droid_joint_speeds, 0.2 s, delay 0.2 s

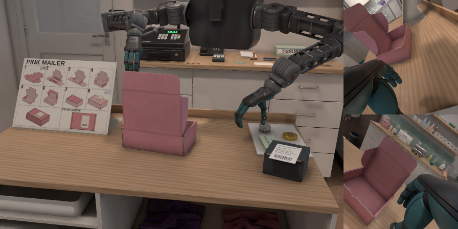R joints 76 60 -76 121 56 -59 42, 541 -162 241, 13 5 -99, 90 41 14, 40, tips 15 19 124, 21 74 125, 4 75 125, -13 75 121. L joints 62 75 -81 107 97 -42 -31, 488 303 89, -1 0 -100, -59 81 1, 75, tips 15 -2 124, 21 -93 126, 4 -92 125, -12 -93 122. Torso joints 418. Base. Camera 1666 606 547, -83 -45 -34, -47 88 0

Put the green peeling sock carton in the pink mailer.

[0.00, 0.00, 0.00, 0.00, 0.00, 0.00, -0.01, 0.57, 0.000, 0.000, 0.000, 0.000, 0.000, 0.000, 0.000, 0.000, 0.000, 0.000, 0.000, 0.000, -0.16, 0.11, 0.07, -0.25, 0.41, -0.12, -0.67, 0.21, 0.000, 0.000, 0.000, 0.000, 0.000, 0.000, 0.000, 0.000, 0.000, 0.000, 0.000, 0.000, 0.000, 0.000, 0.000, 0.00]
